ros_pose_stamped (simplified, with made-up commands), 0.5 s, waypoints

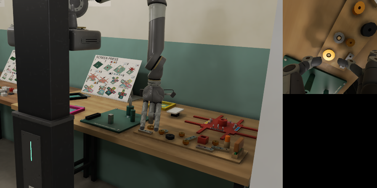R 294 -288 845, 0 0 -100, -92 -38 0, 43, tips 0 -35 158, 30 122 160, 0 32 160, -30 122 159. Base. Camera -830 -872 1267, 84 49 -22, 51 -86 5
pose: {position: {x: 0.2943, y: -0.2877, z: 0.8448}, orientation: {x: -0.831, y: 0.556, z: -0.001, w: 0.001}}
gripper: {position: 0.0433}
thumb: {thumb_x: 0.0000, thumb_y: -0.0348, thumb_z: 0.1579}
index: {index_x: 0.0303, index_y: 0.1218, index_z: 0.1596}
middle: {middle_x: 0.0000, middle_y: 0.0318, middle_z: 0.1596}
ring: {ring_x: -0.0303, ring_y: 0.1219, ring_z: 0.1595}
base: {forward: 0.0000, left: 0.0000, turn_left: 0.000}

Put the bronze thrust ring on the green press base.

pose: {position: {x: 0.2967, y: -0.2875, z: 0.8150}, orientation: {x: -0.831, y: 0.556, z: -0.001, w: 0.001}}
gripper: {position: 0.0435}
thumb: {thumb_x: 0.0000, thumb_y: -0.0346, thumb_z: 0.1581}
index: {index_x: 0.0303, index_y: 0.1258, index_z: 0.1556}
middle: {middle_x: 0.0000, middle_y: 0.0322, middle_z: 0.1598}
ring: {ring_x: -0.0303, ring_y: 0.1258, ring_z: 0.1557}
